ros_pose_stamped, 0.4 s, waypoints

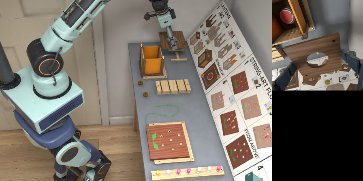R 671 -96 144, 29 -24 -93, 65 76 0, 123. Base. Camera -308 -749 1061, 49 44 -75, 69 -72 3
pose: {position: {x: 0.6715, y: -0.0962, z: 0.1443}, orientation: {x: 0.339, y: 0.921, z: -0.063, w: 0.180}}
gripper: {position: 0.1231}
base: {forward: 0.0000, left: 0.0000, turn_left: 0.000}

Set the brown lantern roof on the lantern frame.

pose: {position: {x: 0.5741, y: -0.0783, z: 0.1640}, orientation: {x: 0.340, y: 0.922, z: -0.065, w: 0.174}}
gripper: {position: 0.1174}
